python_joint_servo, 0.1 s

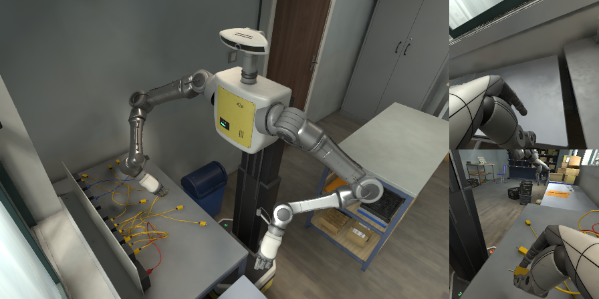R joints 36 59 -72 104 109 -57 -50, 357 -240 74, -50 -2 -86, -1 100 -2, 4, tips 16 36 134, 17 64 135, 7 48 68, -11 47 60. L joints -34 53 -30 132 -18 -57 92, 301 369 117, 9 -15 -98, -86 -50 0, 18, tips 15 -27 135, 16 -75 136, 7 -47 80, -11 -43 72. Torso joints 917. Base. Camera 845 701 1146, -55 -57 -61, -74 67 4
right.servo_j([0.629, 1.035, -1.265, 1.815, 1.897, -0.997, -0.869])
right.gripper.move(0.004)
right.move_thumb(0.016, 0.036, 0.134)
right.move_index(0.017, 0.064, 0.135)
right.move_middle(0.007, 0.048, 0.068)
right.move_ring(-0.011, 0.047, 0.060)
left.servo_j([-0.600, 0.926, -0.520, 2.299, -0.313, -0.995, 1.610])
left.gripper.move(0.018)
left.move_thumb(0.015, -0.027, 0.135)
left.move_index(0.016, -0.075, 0.136)
left.move_middle(0.007, -0.047, 0.080)
left.move_ring(-0.011, -0.043, 0.072)
torso.move(0.917)
base.move(0.000, 0.000, 0.000)

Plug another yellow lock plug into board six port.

right.servo_j([0.612, 1.078, -1.260, 1.825, 1.914, -0.886, -0.788])
right.gripper.move(0.000)
right.move_thumb(0.018, 0.061, 0.125)
right.move_index(0.021, 0.041, 0.126)
left.servo_j([-0.601, 0.927, -0.520, 2.301, -0.313, -0.997, 1.610])
left.move_index(0.016, -0.074, 0.136)
left.move_middle(0.006, -0.047, 0.081)
